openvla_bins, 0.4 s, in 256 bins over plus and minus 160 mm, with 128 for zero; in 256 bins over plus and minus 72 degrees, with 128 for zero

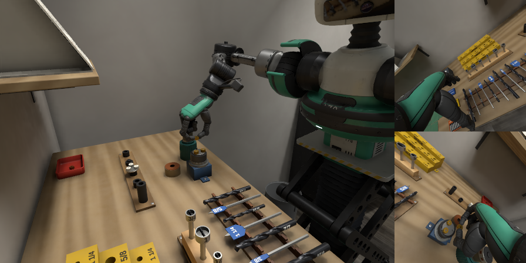R -5 27 687, 3 93 37, -89 19 -42, 2, tips 18 34 106, 19 58 108, 7 44 66, -10 41 60, -22 40 54. L 271 63 217, 2 93 37, 89 -19 41, 96, tips 15 12 123, 21 -106 124, 4 -106 125, -13 -107 122, -28 -104 102. Base. Camera 1247, -2 -93 -37

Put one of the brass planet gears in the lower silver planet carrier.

129 141 133 128 128 128 0 127 128 128 128 128 128 128 128 128 128 128 128 127 129 127 128 128 128 128 128 128 255 128 128 128 128 128 128 128 128 128 128 128 128 128 128 128 128 128 128
